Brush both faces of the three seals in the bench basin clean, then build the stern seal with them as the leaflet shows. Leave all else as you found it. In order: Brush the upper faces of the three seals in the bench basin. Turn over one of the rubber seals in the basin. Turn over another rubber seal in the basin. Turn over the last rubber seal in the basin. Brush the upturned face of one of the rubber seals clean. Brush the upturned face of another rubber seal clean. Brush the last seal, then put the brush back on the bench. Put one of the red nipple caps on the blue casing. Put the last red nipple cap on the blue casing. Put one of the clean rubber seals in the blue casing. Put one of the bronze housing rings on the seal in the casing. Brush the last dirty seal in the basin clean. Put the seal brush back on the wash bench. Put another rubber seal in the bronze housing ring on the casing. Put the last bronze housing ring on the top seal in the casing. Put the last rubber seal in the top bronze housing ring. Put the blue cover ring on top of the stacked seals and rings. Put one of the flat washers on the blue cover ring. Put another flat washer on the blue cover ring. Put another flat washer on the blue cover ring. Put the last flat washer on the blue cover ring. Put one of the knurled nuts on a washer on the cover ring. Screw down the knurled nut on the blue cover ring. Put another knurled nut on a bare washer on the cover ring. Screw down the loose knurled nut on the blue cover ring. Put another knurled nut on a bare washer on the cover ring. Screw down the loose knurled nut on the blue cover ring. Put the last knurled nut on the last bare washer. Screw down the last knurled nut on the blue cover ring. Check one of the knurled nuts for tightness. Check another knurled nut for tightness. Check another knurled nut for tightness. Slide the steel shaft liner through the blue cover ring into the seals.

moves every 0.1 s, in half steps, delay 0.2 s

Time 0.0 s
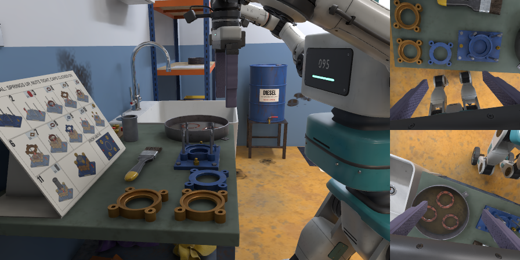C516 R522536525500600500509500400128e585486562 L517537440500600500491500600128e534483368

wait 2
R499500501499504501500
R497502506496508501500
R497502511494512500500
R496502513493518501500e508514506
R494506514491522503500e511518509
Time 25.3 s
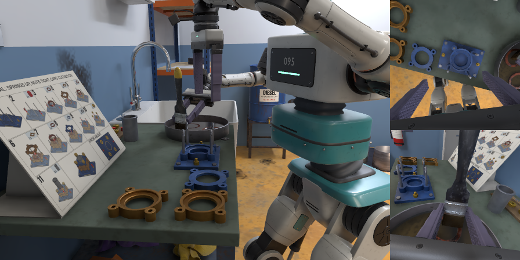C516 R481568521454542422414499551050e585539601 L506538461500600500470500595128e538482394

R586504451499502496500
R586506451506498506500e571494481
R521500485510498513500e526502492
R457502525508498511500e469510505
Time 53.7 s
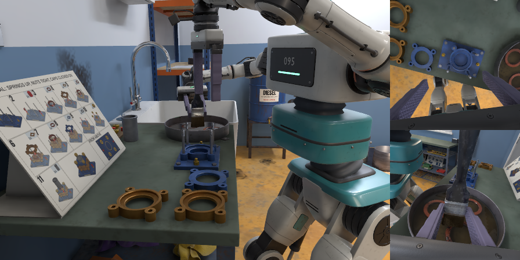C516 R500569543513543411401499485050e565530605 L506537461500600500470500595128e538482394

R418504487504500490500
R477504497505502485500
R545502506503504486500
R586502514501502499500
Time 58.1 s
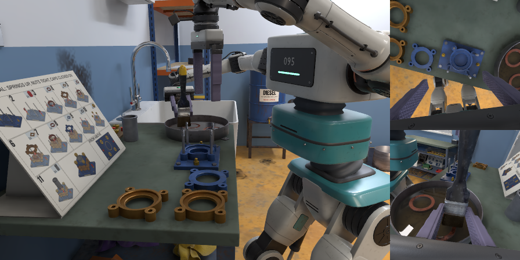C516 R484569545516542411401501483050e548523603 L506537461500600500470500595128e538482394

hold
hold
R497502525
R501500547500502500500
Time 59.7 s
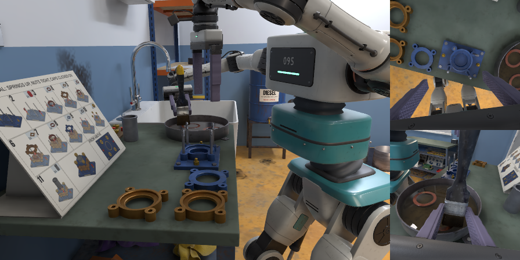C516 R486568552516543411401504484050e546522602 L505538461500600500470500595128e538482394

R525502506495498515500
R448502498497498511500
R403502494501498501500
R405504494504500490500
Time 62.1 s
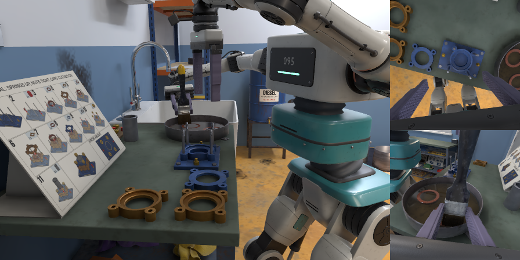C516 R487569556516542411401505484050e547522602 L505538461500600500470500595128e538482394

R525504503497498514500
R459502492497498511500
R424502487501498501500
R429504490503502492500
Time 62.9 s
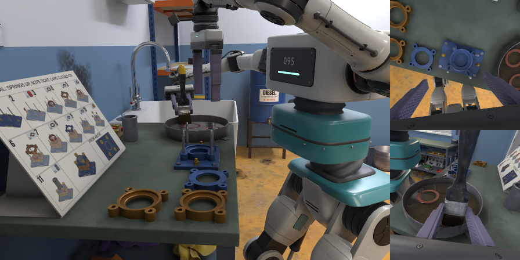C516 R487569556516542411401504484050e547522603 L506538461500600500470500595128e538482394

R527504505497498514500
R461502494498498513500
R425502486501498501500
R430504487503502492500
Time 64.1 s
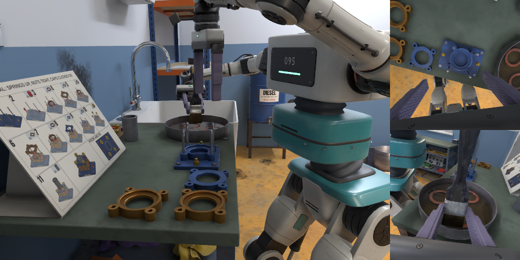C516 R496569557513542410401497484050e561526605 L506537461500600500470500595128e538482394

R480504497506502486500
R537502506504502487500
R578502514500502497500
R585504516498500510500e599532513
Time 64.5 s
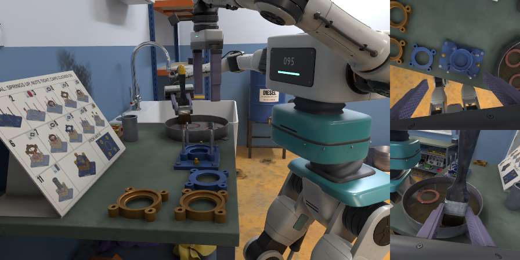C516 R487569555516543411401504484050e547522603 L506538461500600500470500595128e538482394

R527504505498498516500e542522504
R461502494498498513500
R431502489500500500500
R434504489503502492500
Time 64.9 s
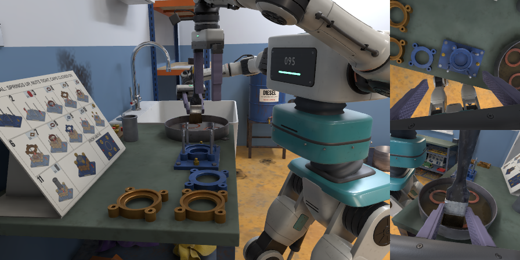C516 R496569557513542410401497484050e561527605 L506537461500600500470500595128e538482394

R461504494503502494500
hold
R499504501501502501500
hold
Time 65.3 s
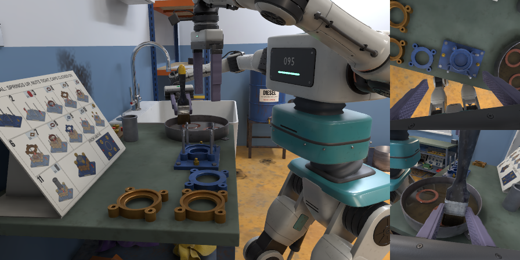C516 R485569555515542411401501484050e547522602 L506537461500600500470500595128e538482394

R501502496
R519490473501506501500
R539480448501512501500
R553480434499514501500
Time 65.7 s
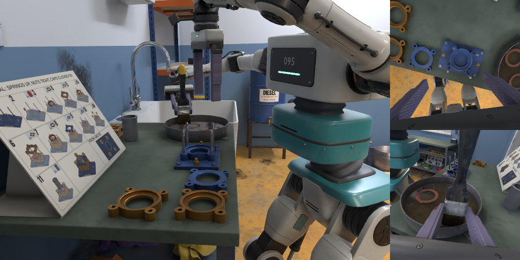C516 R485569554514543411401501485050e547522603 L506537461500600500470500595128e538482394

R561490428499514501500e593532504
R561498425497514500500
R558500427497514500500
R542508448500510500500
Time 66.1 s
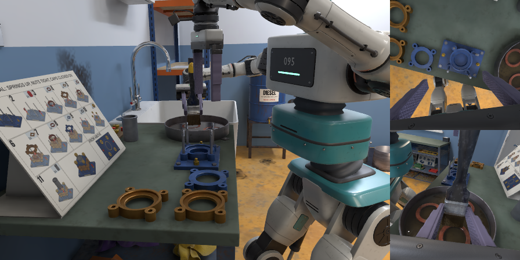C516 R497566539505543410400501495050e566528605 L506538461500600500470500595128e538482394

R523518472500506500500
R512516489
hold
hold
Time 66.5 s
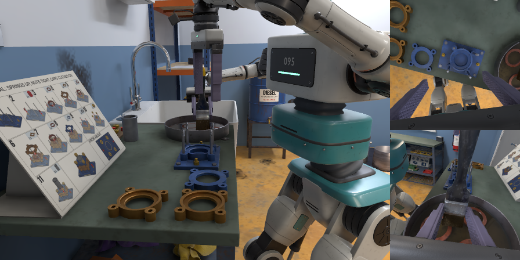C516 R504569530499543410400501502050e578530604 L506537461500600500470500595128e538482394

hold
R534502498500500492500e526506495
R568500498497500486500
R582500499499500496500
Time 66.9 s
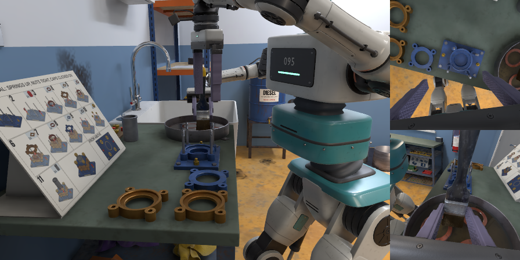C516 R505569530498542409400501502050e579530604 L506538461500600500470500595128e538482394

R572502500501498510500
R520500500500498517500
R463500505500496514500
R419502506501498501500e418506524
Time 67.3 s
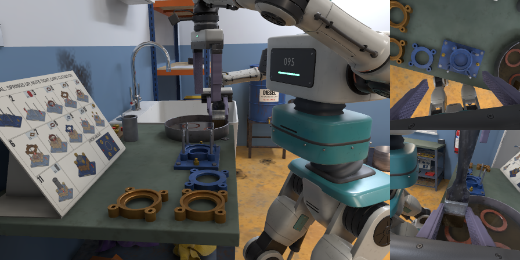C516 R520569529497541409400499503050e595531600 L506537461500600500470500595128e538483394

R411502505502502490500
R477500505502502484500
R554500504500502486500
R589500503500502497500e594508476
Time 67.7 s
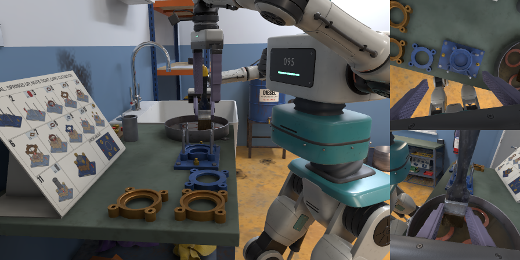C516 R505569531500541409400502501050e580532603 L506538461500600500470500595128e538483394

R581502503501500510500
R523500500500498517500
R462500501500496514500
R418502501500498500500
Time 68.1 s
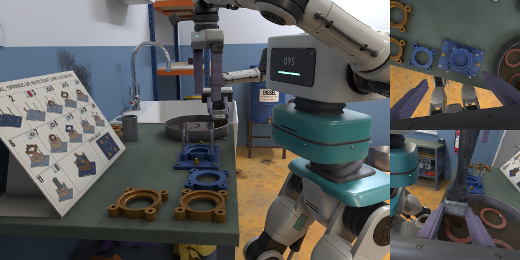C516 R520569531497542409400499503050e595533599 L506537461500600500470500595128e538482394

R411502503500502489500
R477500500502502484500e467492509
R554500498502502487500e548506490
R591500499501502499500
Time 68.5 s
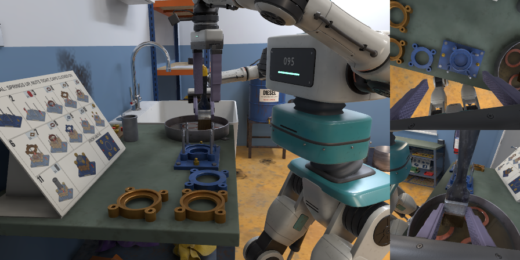C516 R505569532500541409400502501050e580532603 L506538461500600500470500595128e538482394

R582502499501500510500
R521500499498498516500
R462500501500498514500
R426502502500498503500
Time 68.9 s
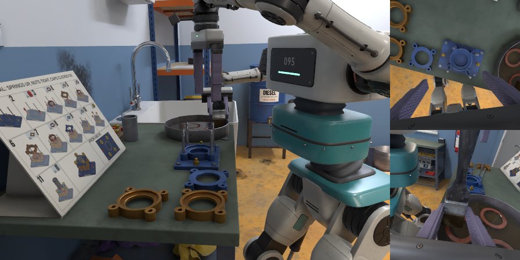C516 R520569531497542409400500503050e595533599 L506537461500600500470500595128e538482394

R418502501500500492500
R448500500500502492500
R483502500
hold
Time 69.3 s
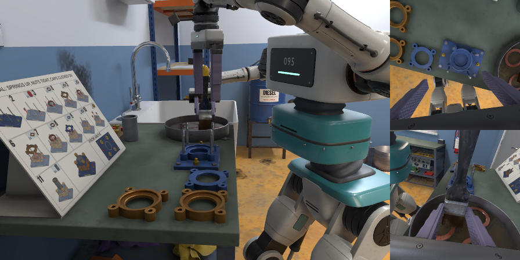C516 R505569531500541409400500500050e581532603 L506538461500600500470500595128e538482394

hold
R500500520501500499500e504506499
R506498535
R535498525500500492500
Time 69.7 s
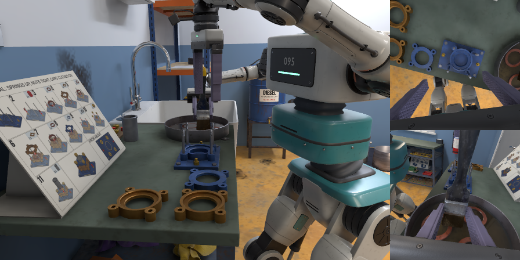C516 R505569532499541409400500502050e580532604 L506537461500600500470500595128e538482394

R565502507499500487500
R579502499500500497500e577506479
R575504497501498510500
R520500498500498517500
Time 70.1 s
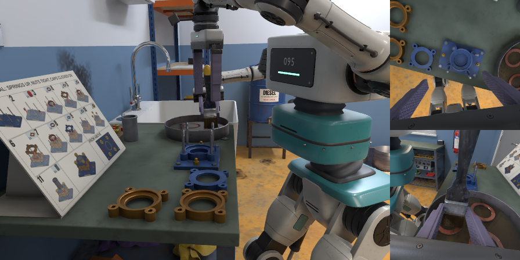C516 R514568536500541409400505503050e586532602 L506537461500600500470500595128e538482394

R460500502500498514500
R422502503501498501500
R415504501502500490500
R446502499
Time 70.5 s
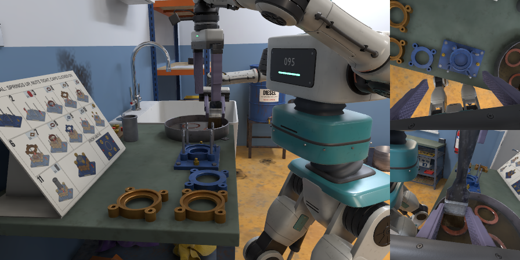C516 R517569536497541409400496502050e593534600 L506537461500600500470500595128e538483394

R480502500e484504501
R496502501
R499502501500502500500
hold
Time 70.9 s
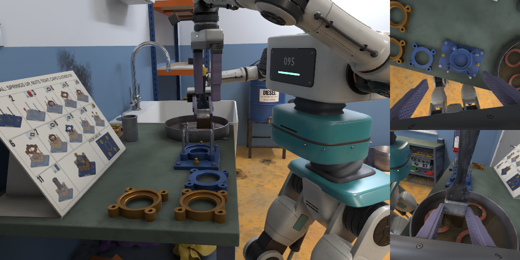C516 R505569536499542409400501501050e580533603 L506537461500600500470500595128e538482394

R500496500
R500460500
R496426496506500500500
R481446469528498498500
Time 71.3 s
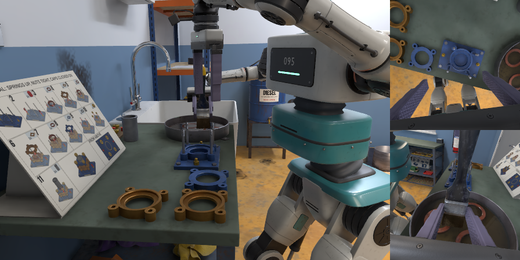C516 R505567536499542409400501502050e580533603 L506538461500600500470500595128e538482394

R460484441551498495500e415462513
R450506428559498495500e382458508
R449512430561500497500
R449510430561502497500
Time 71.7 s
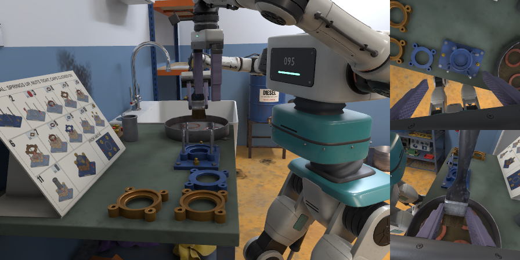C516 R499559528501565424400503501050e571527605 L506538461500600500470500595128e538482394

R447508431559504498500
R447510431557502498500
R447508431554502498500e342442388
R447508431552502500500
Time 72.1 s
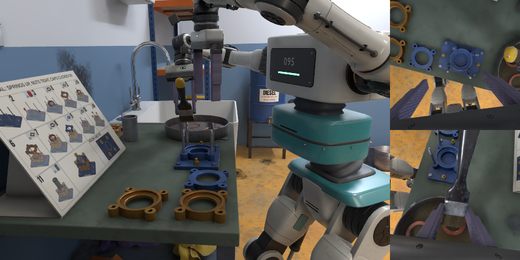C516 R487561513503592462400505504050e536516598 L506537461500600500470500595128e538482394

R447510431550502499500
R449514430545502501500
R450518428542502501500
R452526430537504501500
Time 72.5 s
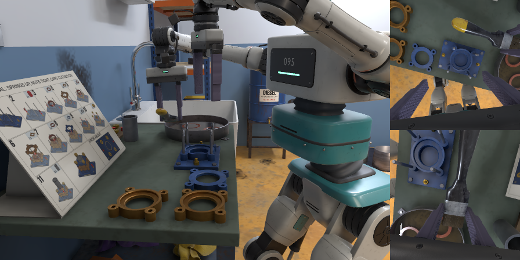C516 R476563497505600501400505507050e504504570 L506537461500600500470500595128e538483394

R452534433532504502500
R456546437525502503500
R461558443518502502500
R474564464510502502500
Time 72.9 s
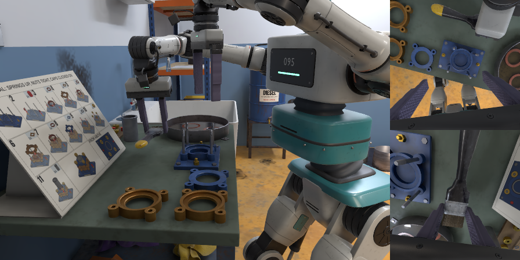C516 R465569482505596528401502512050e493502535 L506537461500600500470500595128e538483394

R486562483
R494542494499500501500
R499520499
hold
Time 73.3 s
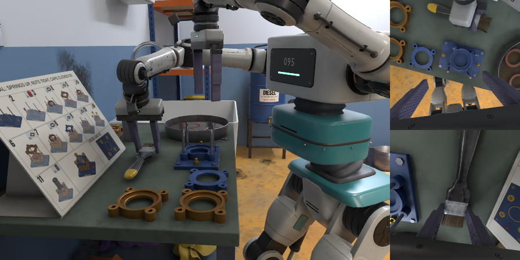C516 R460582475505594535401500513050e492509517 L506537461500600500470500595128e538483394

hold
hold
R500502500501500499516
hold
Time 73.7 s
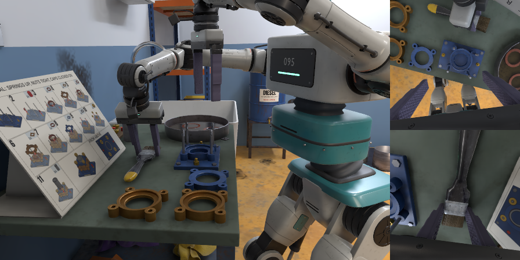C516 R460583475505594534401500513050e492511517 L506537461500600500470500595128e538483394

hold
hold
hold
hold
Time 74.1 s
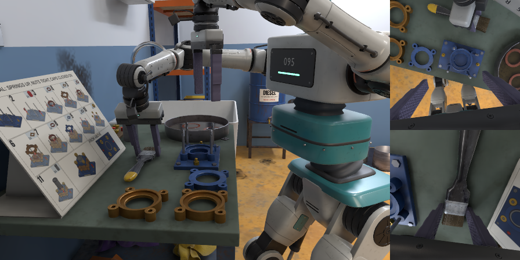C516 R460584475505594535401501513064e492511517 L506537461500600500470500595128e538483394

hold
hold
R497502500503498500500
R497502500504498501460
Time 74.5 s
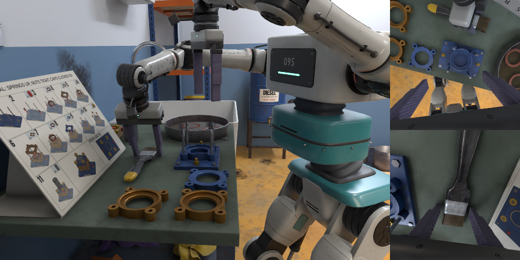C516 R460584475505594535401501513066e492511517 L506537461500600500470500595128e538483394

R499502499504498501460
R500500500501500501460
R500500500500500500460
R500500500500500500490
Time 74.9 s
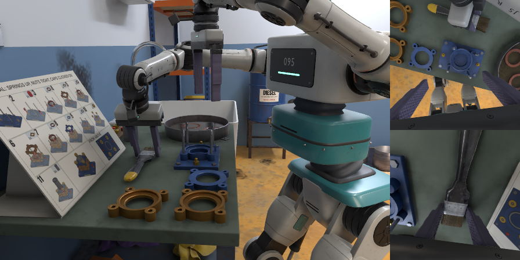C516 R459584474504593537401500512050e492511515 L506537461500600500470500595128e538483394

R500500500500500500490
R500500500500500500490
hold
hold
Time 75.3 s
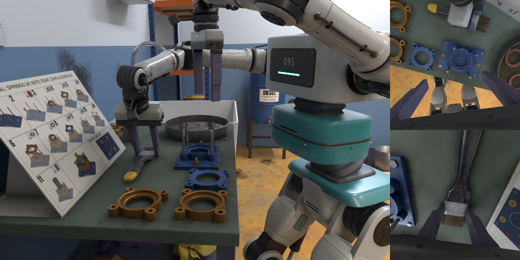C516 R459584475504593537401500512050e492511515 L506537461500600500470500595128e538483394

hold
hold
R508462511497500500500
R518426527494500500500
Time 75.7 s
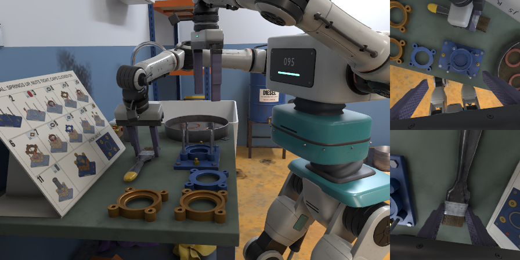C516 R459584475504593537401500512050e492511515 L506537461500600500470500595128e538483394

R530426546489500500500
R544448560483500500500
R551464570477500500500e517476636
R554474573473500501500e530488641
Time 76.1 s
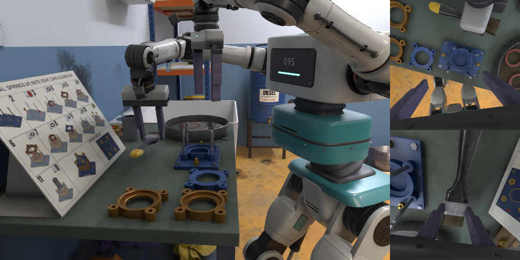C516 R464571482503595531401499511050e492504526 L506537461500600500470500595128e538483394

R554480573470502501500e545506648
R554484573465502501500e564520650
R555488572462500501500e584528647
R555490572460500502500
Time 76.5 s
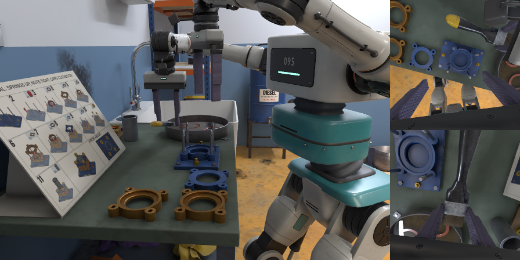C516 R476565498500600510401499512050e498502558 L506537461500600500470500595128e538482394

R554490570458500502500
R554492570456500503500
R554492570455500502500
R554492570453500503500
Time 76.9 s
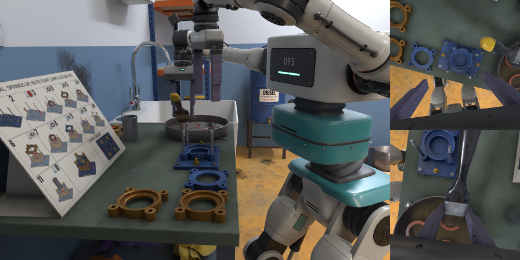C516 R488563514497597478401500511050e522510590 L506537461500600500470500595128e538483394

R554490570452500505500
R554490570449500505500e670564509
R552488572448500503500e649568487
R552490572449498505500e621564472
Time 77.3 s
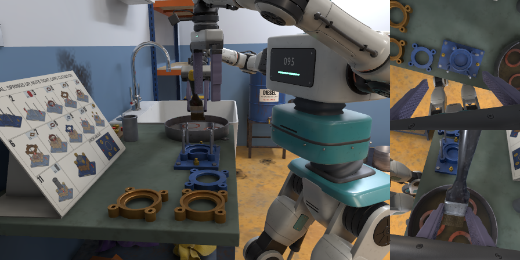C516 R500561529493583444401500511050e561524605 L506537461500600500470500595128e538483394

R546504562455498505500
R535524547463500502500
R519548529480500500500
R507560507
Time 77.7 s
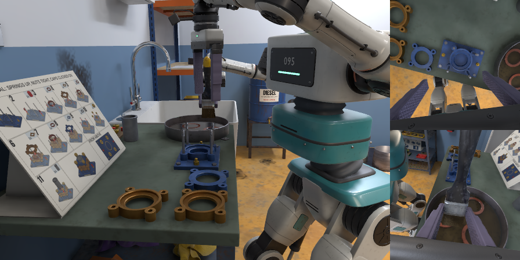C516 R511561543490556418401499511050e589538600 L506537461500600500470500595128e538482394

R506524489500500500500
R510482476497500500500e509506494
R521478449493500501500e519514488
R528494428487500501500
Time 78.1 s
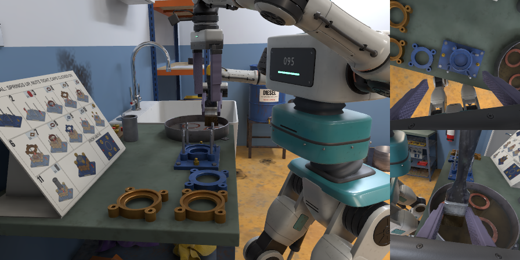C516 R513568544490550414401500511050e594541597 L506538461500600500470500595128e538482394

R522512442489500500500e526500489
R512522472e514484500
R504516490497500500500e506484503
Re501492501
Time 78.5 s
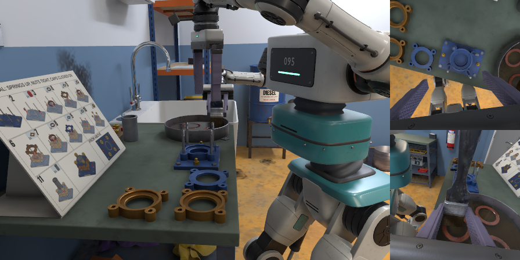C516 R518568532490544411401500511050e599542595 L506537461500600500470500595128e538482394

hold
hold
R513504499
R520504498e520486495
